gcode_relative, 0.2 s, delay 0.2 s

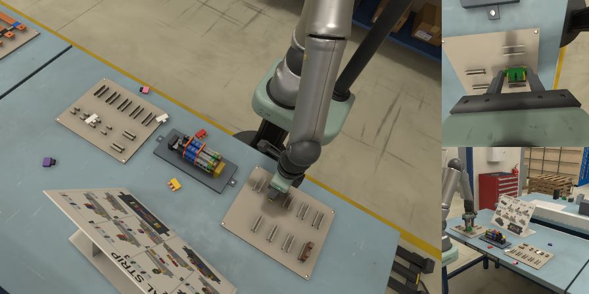R 396 120 52, 0 0 -100, -100 0 0, 50. Base. Camera 816 75 840, -48 -17 -86, -51 85 12

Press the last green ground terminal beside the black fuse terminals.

G91 G1 X0.4 Y0.8 Z-0.2 A0.0 B0.0 C0.0 S10.0
